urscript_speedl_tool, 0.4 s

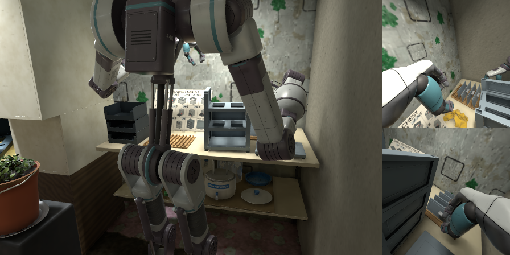R 418 323 1399, -21 97 12, 3 -12 99, 14, tips 22 41 153, 30 75 154, 6 75 154. L 37 33 1587, 43 89 -14, -78 29 -55, 44, tips 21 -26 154, 30 -90 155, 5 -91 155. Base. Camera 1253, -1 27 96, 100 3 0

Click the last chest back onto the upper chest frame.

speedl(in_tool([-0.063, 0.270, -0.031, 0.18, 0.06, 0.09]), a=5) # right
rq_move(224) # right
set_thumb([0.000, 0.000, 0.000]) # right
set_index([0.000, 0.000, 0.000]) # right
set_middle([0.000, 0.000, 0.000]) # right
speedl(in_tool([0.000, 0.000, 0.000, 0.00, 0.00, 0.00]), a=5) # left
rq_move(159) # left
set_thumb([0.000, 0.000, 0.000]) # left
set_index([0.000, 0.000, 0.000]) # left
set_middle([0.000, 0.000, 0.000]) # left
set_base([0.000, 0.000, 0.000])
